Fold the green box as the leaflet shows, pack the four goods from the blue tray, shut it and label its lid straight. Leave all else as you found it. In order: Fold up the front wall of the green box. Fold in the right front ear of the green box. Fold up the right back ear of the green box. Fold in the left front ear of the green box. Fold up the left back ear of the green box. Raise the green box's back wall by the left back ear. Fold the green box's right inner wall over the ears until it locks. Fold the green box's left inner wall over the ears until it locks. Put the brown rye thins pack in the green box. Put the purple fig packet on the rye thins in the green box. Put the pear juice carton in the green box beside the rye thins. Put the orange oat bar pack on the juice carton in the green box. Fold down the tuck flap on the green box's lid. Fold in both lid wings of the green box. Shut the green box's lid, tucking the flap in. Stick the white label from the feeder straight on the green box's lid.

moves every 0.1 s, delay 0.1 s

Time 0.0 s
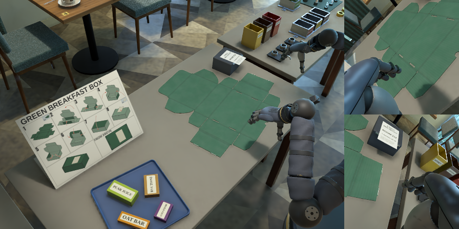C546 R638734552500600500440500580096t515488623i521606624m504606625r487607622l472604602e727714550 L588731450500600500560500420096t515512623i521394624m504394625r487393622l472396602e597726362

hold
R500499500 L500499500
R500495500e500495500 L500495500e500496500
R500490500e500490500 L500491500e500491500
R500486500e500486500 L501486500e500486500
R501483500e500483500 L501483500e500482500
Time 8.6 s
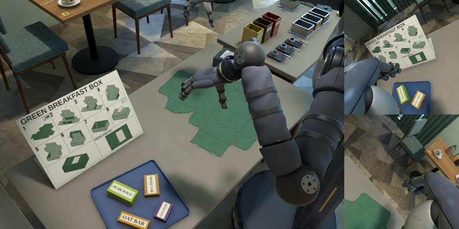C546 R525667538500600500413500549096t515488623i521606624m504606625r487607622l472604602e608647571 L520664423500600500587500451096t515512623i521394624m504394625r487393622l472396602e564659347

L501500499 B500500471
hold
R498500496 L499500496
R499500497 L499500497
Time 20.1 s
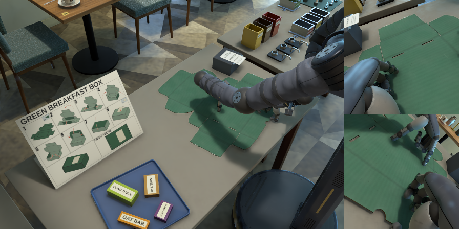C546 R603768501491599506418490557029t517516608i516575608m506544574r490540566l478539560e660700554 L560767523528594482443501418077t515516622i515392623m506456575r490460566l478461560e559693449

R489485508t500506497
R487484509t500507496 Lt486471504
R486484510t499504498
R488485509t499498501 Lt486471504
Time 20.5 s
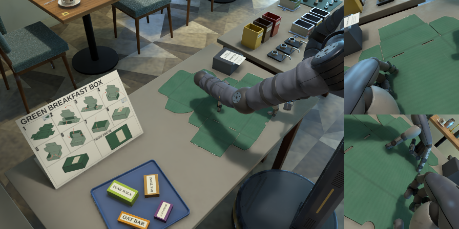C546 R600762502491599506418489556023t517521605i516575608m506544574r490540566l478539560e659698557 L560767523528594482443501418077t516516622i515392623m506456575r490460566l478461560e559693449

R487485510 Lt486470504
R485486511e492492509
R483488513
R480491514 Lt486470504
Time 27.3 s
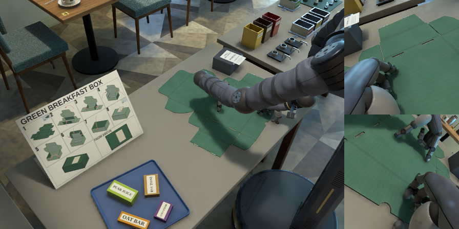C546 R605771499492600506418490557025t515519606i516575608m506544574r490540566l478539560e662702552 L560767523528594481443501418077t517515622i515392623m506456575r490460566l478461560e559693449

R491503508t501499501
R490503509
R490503509
Rt501500500
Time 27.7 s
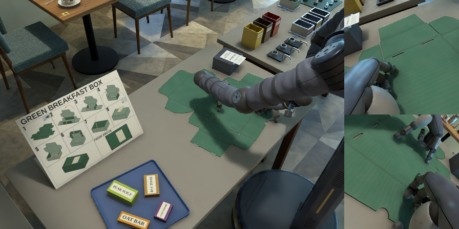C546 R602771500492600505418491556027t516517607i516575608m506544574r490540566l478539560e661701553 L560767523528594481443500418077t516515622i515392623m506456575r490460566l478461560e559693449

Rt501502500
R492504507
Rt501503499
Rt502504499
hold
R492503507t502505499 Lt489475505
hold
R491503507t502506498
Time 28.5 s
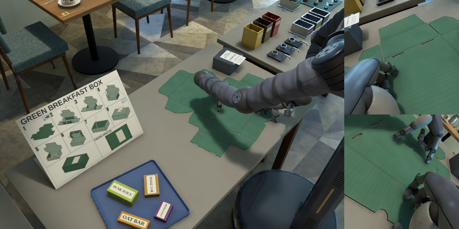C546 R602771500493600505418491556029t516516607i516575608m506544574r490540566l478539560e661701553 L560767523528594482443500418077t516516622i515392623m506456575r490460566l478461560e559693449

R491502507
Rt502507498 Lt489474505
R490501507e495498502
R490500507t501507498
R490498507t501508497 Li498517504
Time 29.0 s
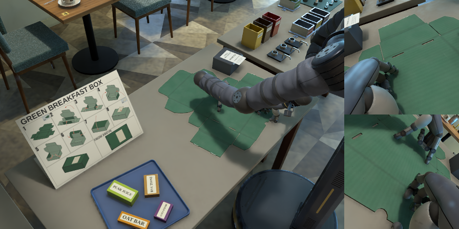C546 R602770500493600505418491556028t517516607i516575608m506544574r490540566l478539560e661700554 L560767523528594482443501418076t516515622i515392623m506456575r490460566l478461560e559693449

R491496507
R491494507
R491493507t500508496 Lt489474504
R490495507
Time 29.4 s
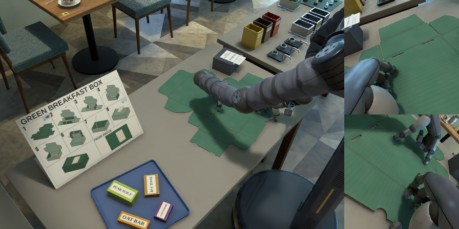C546 R602769501492600505418491556027t518517608i516575608m506544574r490540566l478539560e661700554 L560767523528594482443501418075t515514622i515393623m506456575r490460566l478461560e559693449

Rt500508495
hold
hold
Li499516504
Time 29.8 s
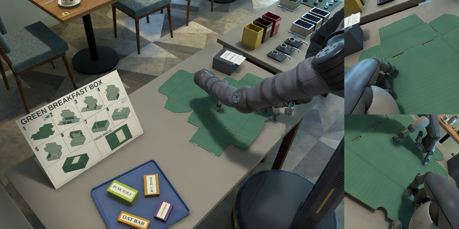C546 R602768501492600505418491556025t518519607i516575608m506544574r490540566l478539560e661700554 L560767523527594482444500417075t514515622i514393623m506456575r490460566l478461560e559693449

Rt499506495 Lt491473504
hold
Lt492473504i500516504
Rt498505496
hold
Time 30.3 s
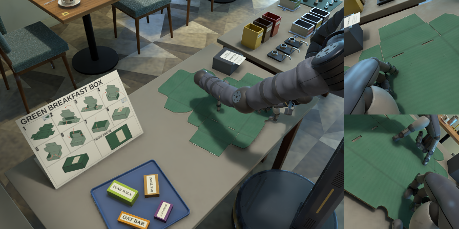C546 R602768500492600505418491556024t518520606i516575608m506544574r490540566l478539560e661700554 L560767524527595482444500417075t514514622i514393623m506456575r490460566l478461560e559693449

Rt498504496
Lt493473505
Li500516504
Rt499503496 Lt493472505
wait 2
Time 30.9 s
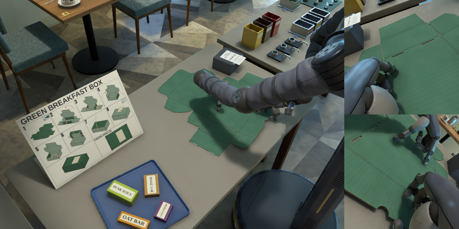C546 R602768500492600505418491556025t517520606i516575608m506544574r490540566l478539560e661700554 L559767524527595482444500417074t514513622i515393623m506456575r490460566l478461560e559693449

Rt500502497 Lt493474504
Li500516504
hold
Rt500502497 Lt493474504
hold
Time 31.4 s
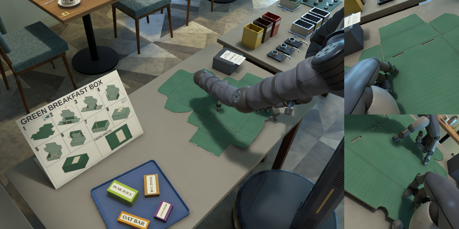C546 R602768501492600505418491556025t518519606i516575608m506544574r490540566l478539560e661700554 L559767524527595482444500417075t514514622i515393623m506456575r490460566l478461560e559693449

Lt494473504
Rt500502497
hold
hold
Rt501502498
hold
hold
Lt494473505
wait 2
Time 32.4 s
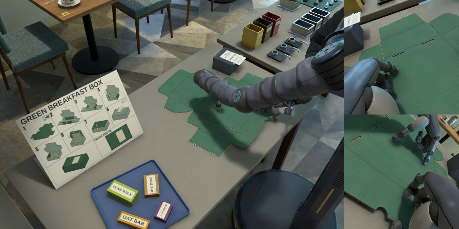C546 R602768501492600505418491556026t518518606i516575608m506544574r490540566l478539560e661700554 L559767524527595482444500417075t515514622i515393623m506456575r490460566l478461560e559693449

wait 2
Lt493474505
hold
Lt493475504
hold
Li499516504
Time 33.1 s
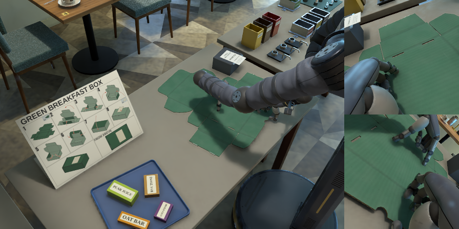C546 R602768501492600505418491556026t518518606i516575608m506544574r490540566l478539560e661700554 L559767524527594482444500417074t515513622i515393623m506456575r490460566l478461560e559693449

hold
Lt494475504
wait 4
Lt494474505
hold
hold
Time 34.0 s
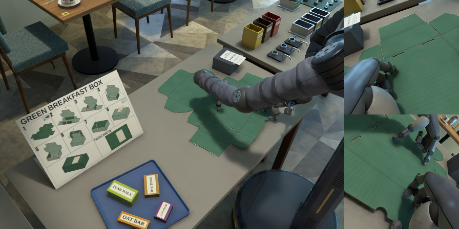C546 R602768501492600505418491556026t519518606i516575608m506544574r490540566l478539560e661700554 L559767524527595482443500417074t515514622i515393623m506456575r490460566l478461560e559693449

R489494507
R487488508
R485484509
R483483510t501504497 Lt494476504
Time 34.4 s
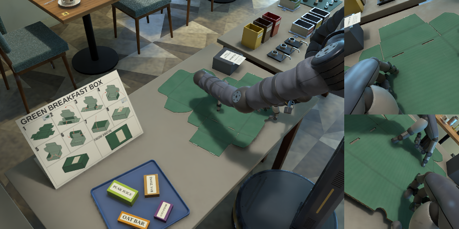C546 R602767501493600505418491556027t519517607i516575608m506544574r490540566l478539560e661699555 L559767524527595482444500417074t515513622i515393623m506456575r490460566l478461560e559693449

R481482512e491493509
R479483514t501505496e489492510
R476485516 Lt495476504
R474487517t501505497
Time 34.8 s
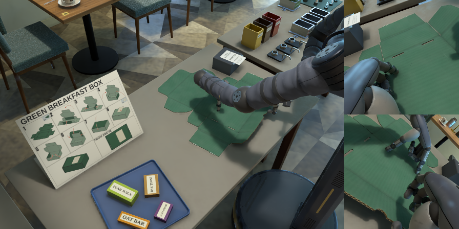C546 R598758503492600505418491556027t518517606i516575608m506544574r490540566l478539560e658697558 L559767524527595482444500417075t514514622i515393623m506456575r490460566l478461560e559693449

R473491519 Lt496475504
R474496518
R476501517501500501500t502499500
R477504517503500503500t502497501e491495504
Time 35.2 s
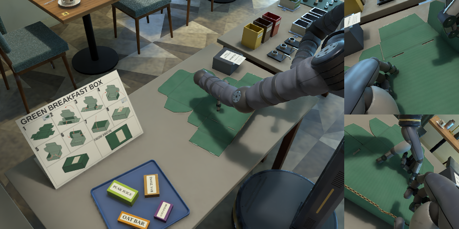C546 R590752509492600505418490556021t518523604i516575608m506544574r490540566l478539560e655694561 L559767524527595482443500418075t515514622i515393623m506456575r490460566l478461560e559693449

R478507517505500506500 Lt495475505
R478511516507501509500t502495502
R480514515507501511500t502494502
R481515514508500511500t502493502 Lt495475505
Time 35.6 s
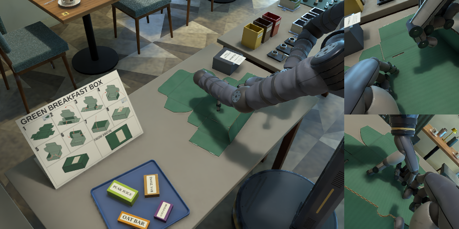C546 R581753515483598512419480556021t518524604i516575608m506544574r490540566l478539560e652693562 L559767524527595482443500418074t515514622i516393623m506456575r490460566l478461560e559693449

R482516513508500511500t501495501
R483517512507500510500e495505492
R485521511506500509500t501497500e494505491 Lt494476505
R485525513505500507500
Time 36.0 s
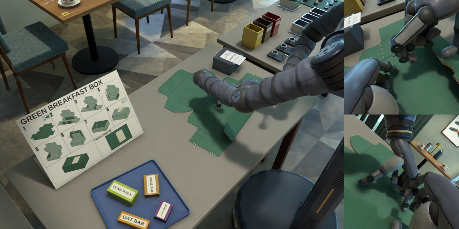C546 R575757519470593521423464553026t519518606i516575608m506544574r490540566l478539560e651695559 L559767524527594482443500418074t515513622i516393623m506456575r490460566l478461560e559693450

R486524514 Lt496477504
Rt505495502
Lt500478504
Rt506493503 Lt501477504i503515504
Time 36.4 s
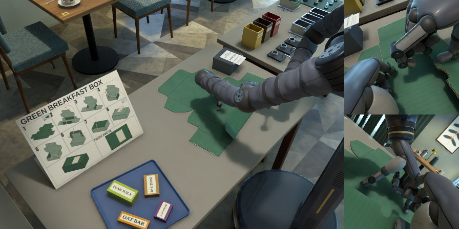C546 R574759519464590524425457550023t515522604i516575608m506544574r490540566l478539560e651696557 L560767523526595482444500417073t511513622i513394623m506456575r490460566l478461560e559693450

R493504505499500499500 L494505504499500499500
Lt502477505i503515504
R493508503 L495507503
Lt499488502
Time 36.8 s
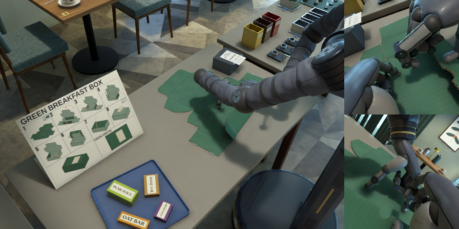C546 R573758519466591522424459551026t517518606i516575608m506544574r490540566l478539560e651696558 L559766524526595481444499417062t514504625i516400625m506456575r490460566l478461560e559693449

Rt504497501 Lt498491501i498507501
Lt499493501
Lt500495501i499506501
Lt500496501
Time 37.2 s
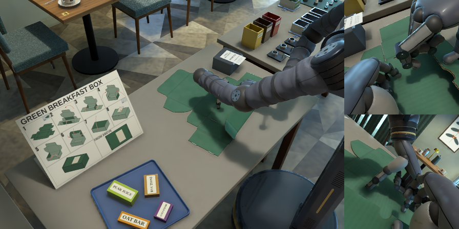C546 R573758519465591522424459551026t517518606i516575608m506544574r490540566l478539560e651696558 L558766525526595481444499417059t514504625i517403626m506456575r490460566l478461560e559693450

Lt499497501i498504501
Lt500499500
Lt500501500i498503500
Lt500502500i498502500
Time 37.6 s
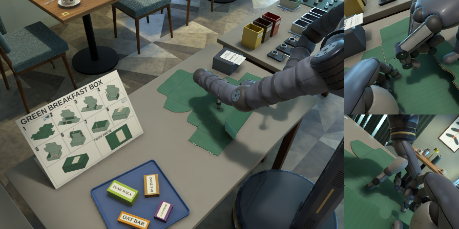C546 R573758519465591522424458551026t517518606i516575608m506544574r490540566l478539560e651696558 L559766525526595482443500418059t514504625i516404627m506456575r490460566l478461560e559693450

Lt502503499i498501499
Lt501504499i498500500
Lt501505498i498499499
Lt501506499
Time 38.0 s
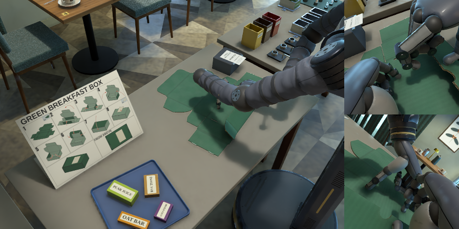C546 R573758519465591522425458551026t517518606i516575608m506544574r490540566l478539560e651696558 L559766525527595482443500418062t515506625i515404626m506456575r490460566l478461560e559693450

hold
Lt500504499i499500500
Lt500502500i499502501
hold
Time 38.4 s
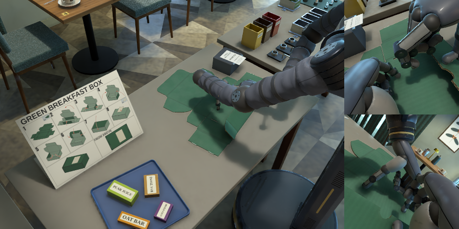C546 R573758519465591522424458551026t517518606i516575608m506544574r490540566l478539560e651696558 L559766525527595483444502418068t516512623i515403625m506456575r490460566l478461560e559693450

hold
Lt499500500
Li499501500
Lt499500500i499500500
Rt503496502
Li499499499
hold
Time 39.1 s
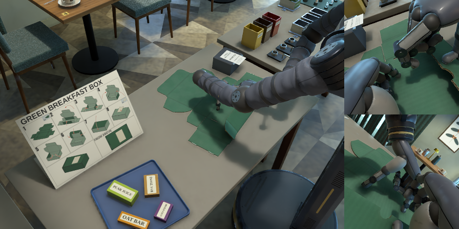C546 R573758519465591522424458551026t517518606i516575608m506544574r490540566l478539560e651696558 L559767525528595483444502417068t515513623i515403626m506456575r490460566l478461560e559693449

Li499498499
hold
Li499500500
Lt499500500
hold
Li499501500
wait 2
Rt503495501 Lt499499500i500502501
Li500503501
hold
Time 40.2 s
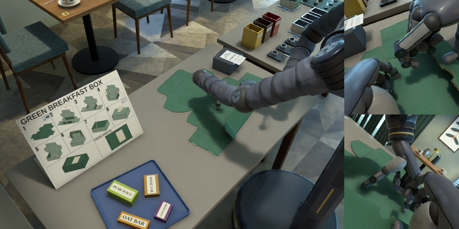C546 R573758519465591522424458551026t517518606i516575608m506544574r490540566l478539560e651696558 L559767525528595483444502417068t515512623i515402626m506456575r490460566l478461560e559693449

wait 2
Li499502500
hold
Rt504495502
hold
Rt504496501
Lt499498500i499503501
Lt499497500
R498507503500501499500
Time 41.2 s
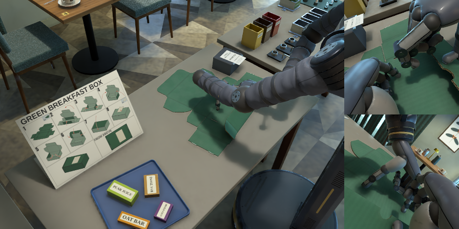C546 R573758519465591522424458551026t517518606i516575608m506544574r490540566l478539560e651696558 L559767525528595483444502417069t515513622i516403626m506456575r490460566l478461560e559693449

R503502502498502494500 Lt499495501i499503500
R509497500495503490500t503495501
R515494495493502488500e503494507 Li498503500
R519493490492500488500e503494507
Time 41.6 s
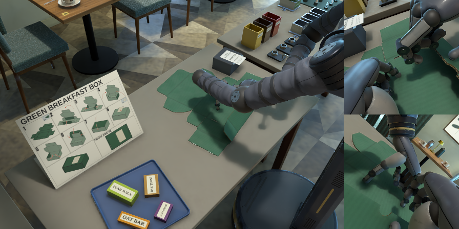C546 R576757518475595518422469555030t520515607i516575608m506544574r490540566l478539560e652695559 L558767525528595483444501417068t516512623i517402626m506456575r490460566l478461560e559693449

R518497489493500490500t500501500e503497504
R516502491494500492500t500502499 Lt497497500i497504501
R514504491496500494500t499503499 L500506499499500501500
R513501492t496497504i499506505 L501504498501500503500i497505501
